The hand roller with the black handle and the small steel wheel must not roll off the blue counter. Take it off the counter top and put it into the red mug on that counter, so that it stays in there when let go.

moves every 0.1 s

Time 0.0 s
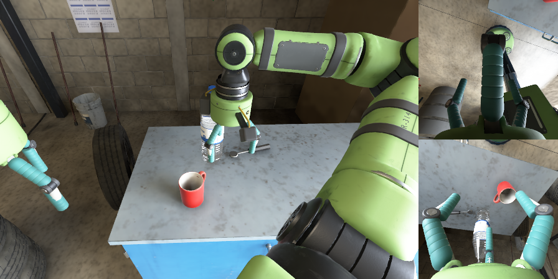C539 R510583338500600500432500426102e578532323 L434566289500600500568500574102e406520226

hold
R504504507
R511511517
R519520530
R527528540501501500497e512531501
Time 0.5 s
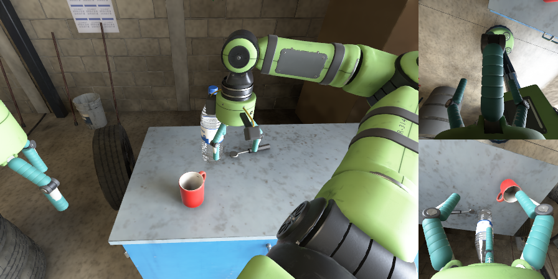C539 R513586342500600500432500426102e580537324 L434566289500600500568500574102e406520227

R531533547e512519496
R533535550502501500493
R534536550
R535536550502501499494
R535537550
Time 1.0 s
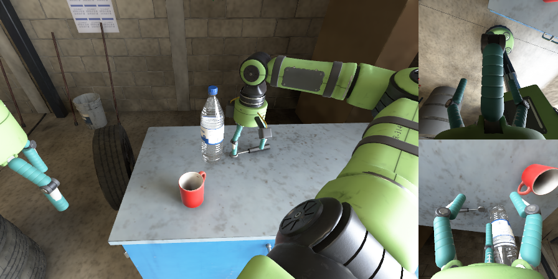C539 R527602364499600501431500427086e584543322 L434566289500600500568500574102e406520227

R536537551502501499493
R536538551
R537537551503501500495
R537537551
R537536550
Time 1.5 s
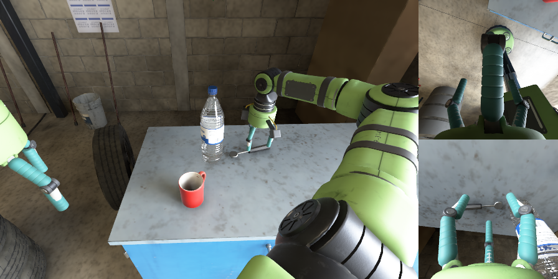C539 R542617385499600503430501428075e582550326 L434566289500600500568500574102e406520226

R536535550503500499500
R536534549503501499500
R533530544
R528526536
R519518524
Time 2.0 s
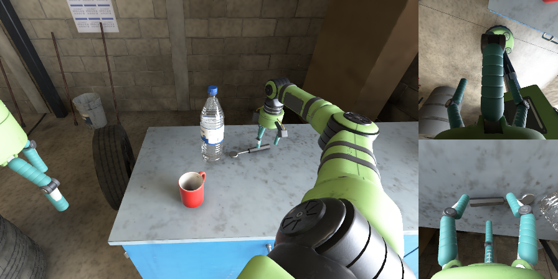C539 R555630403499600504430503429075e573569332 L434566289500600500568500574102e406520226

hold
hold
hold
hold
hold
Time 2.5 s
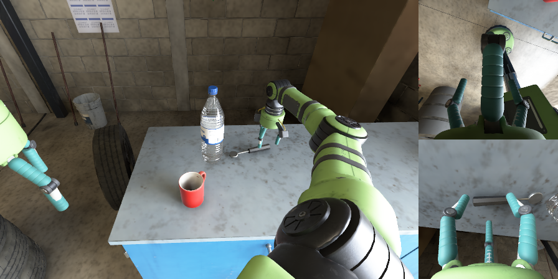C539 R557632405500600505430504429075e570572334 L434566289500600500568500574102e406520227

R499511508501500500487
R498522514
R496531515
R497533512
R498530507
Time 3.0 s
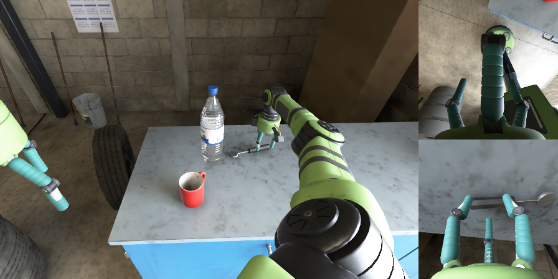C539 R556641410500600506430504429062e562577336 L434566289500600500568500574102e406520226

R500525504
R501516502
R501508501
hold
R500500500500500500460
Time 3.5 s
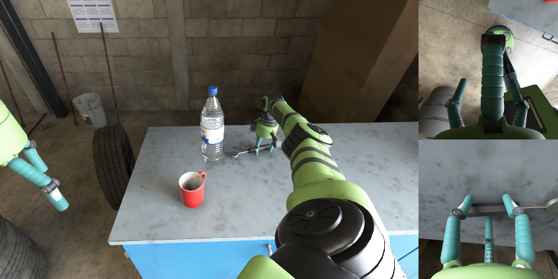C539 R556647411500600506430504429062e556580338 L434566289500600500568500574102e406520226

R500500500500500500460
R500500500500500500460
R500500500500500500460
R500500500500500500490
R500500500500500500490
R500500500500500500490
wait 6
R503489501501499500500
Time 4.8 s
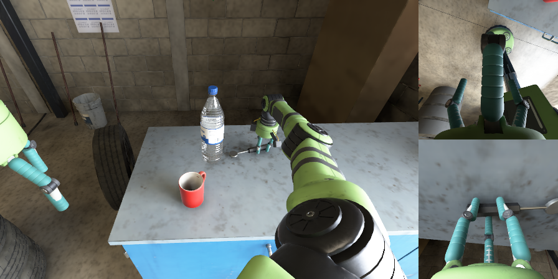C539 R556647411500600506430504429036e557580338 L434566289500600500568500574102e406520226

R506477503503497500500
R511467505506492500500
R514465506509487500500
R516467504511483501500
R515468501513480501500
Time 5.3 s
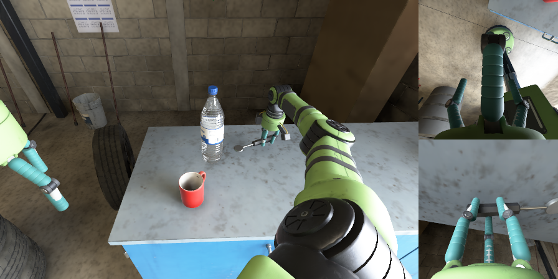C539 R559637412500599513437510423036e567575334 L434566289500600500568500574102e406520226

R510469496513479501500
R503470490513478500500e535425478
R495472483512479500500
R492476478511480501500
R490479476511480501500
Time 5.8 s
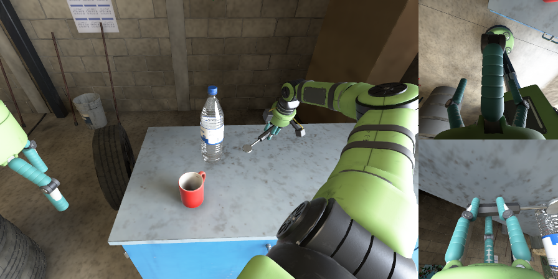C539 R561624408492594532466527410036e581548326 L434566289500600500568500574102e406520226

R488481476511480501500
R486482476511479501500
R483483476511479501500
R480483476512479502500
R477484476512479502500
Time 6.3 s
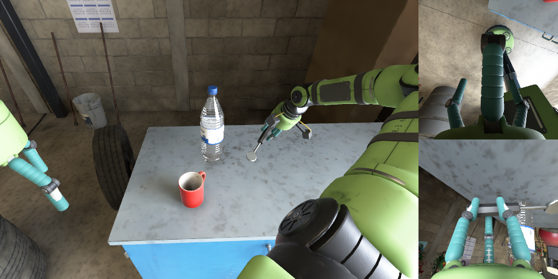C539 R555616398479588543493542410036e586534315 L434566289500600500568500574102e406520226

R476484476512479502500
R475484475512479501500
R473484475512479501500
R471484475513480502500
R469484475513480502500
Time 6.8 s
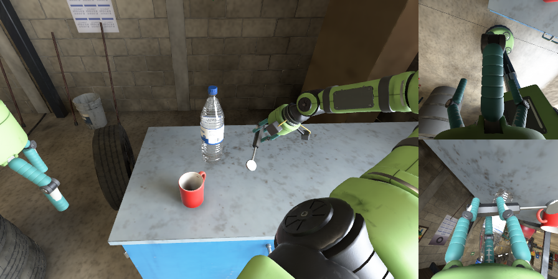C539 R544609388463579549518558421036e592531305 L434566289500600500568500574102e406520226

R468485475513480503500
R466484475513480502500e512508482
R464484474513480503500e511510484
R462484474514480503500
R460484474514480503500
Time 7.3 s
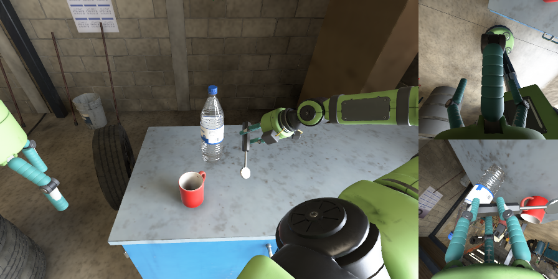C539 R530603377446567551536573441036e597533297 L434565289500600500568500574102e406520226

R458484474514480503500
R456483475515481502500
R453484476515481503500
R451484477515481502500
R449485478515481503500e493502517
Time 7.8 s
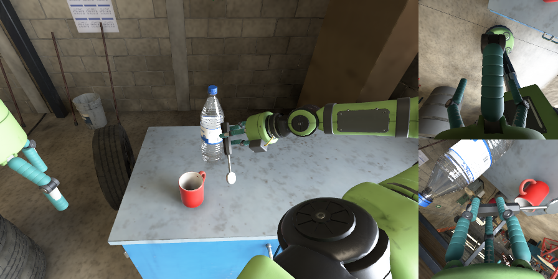C539 R514597368432556547545583467036e599538297 L434565289500600500568500574102e406520226

R448485480515481502500e488495523
R446486482514481502500e482488529
R445486485514481502500e475485534
R445487488513481502500e471489537
R447489492513482502500e475499536
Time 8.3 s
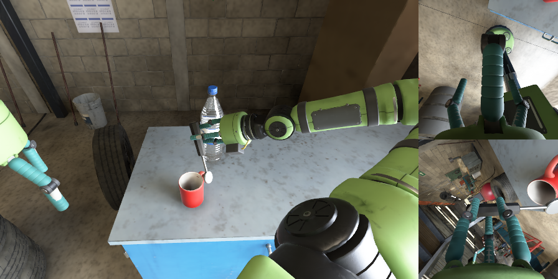C539 R490590360417544536547588501036e591533308 L434565289500600500568500574102e406520226

R455491496511485501500e482511531
R466493499509489501500
R480496501505493501500
hold
R497498500501499500500
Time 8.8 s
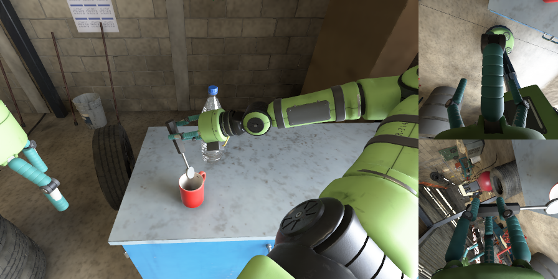C539 R476587359412539527544588519036e586539318 L434566289500600500568500574102e406520226

hold
hold
hold
hold
R502512498e494492503
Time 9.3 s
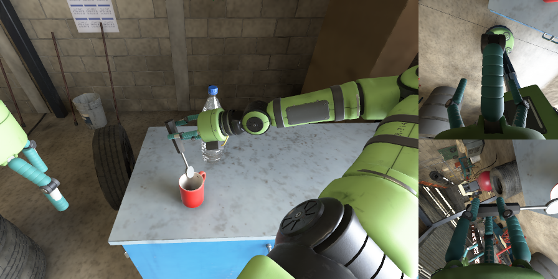C539 R476587359412539527545587519036e586538318 L434566289500600500568500574102e406520226

R503524497e488488507
R505536496e486493511
R504541496e488505514
R505543496e492515514
R505543496e495522513
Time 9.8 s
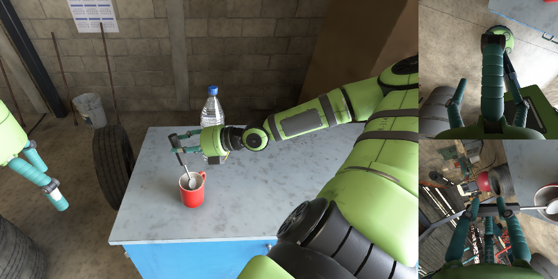C539 R478601358412539527545587519036e582538322 L434566289500600500568500574102e406520226

R505537497
R504531497
R503524497
R502519498
R501512498
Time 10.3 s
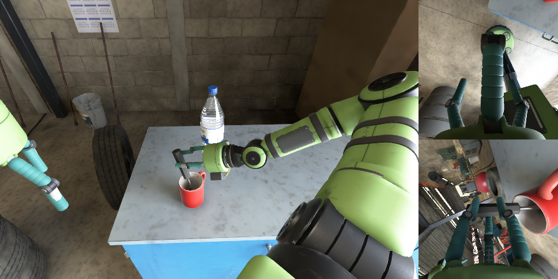C539 R479613356412539527545587519036e581546326 L434565289500600500568500574102e406520226

R501506499
hold
hold
R500500500
hold
R500500500500500500521
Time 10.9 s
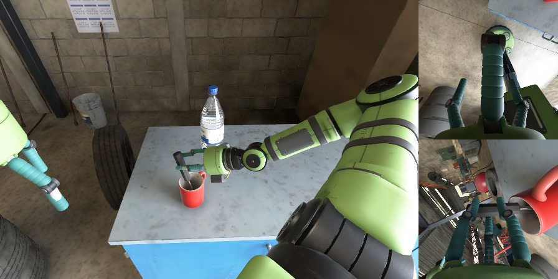C539 R479615356412539527545587519036e581547326 L434565289500600500568500574102e406520226

hold
R500500500
hold
R504498499
R511495497
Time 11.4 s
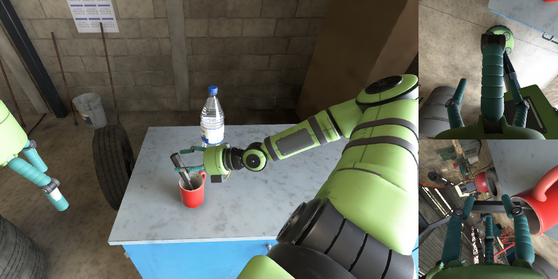C539 R479615356412539527545587519058e581547326 L434565289500600500568500574102e406520226

R522488494
R532480490
R536469488500500500511
R533460488
R526457490500500500517
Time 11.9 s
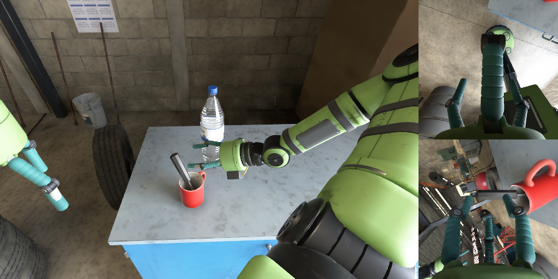C539 R491606353412539527545587519068e580528318 L434566289500600500568500574102e406520226

R519461493
R512472495
R506485498
hold
hold
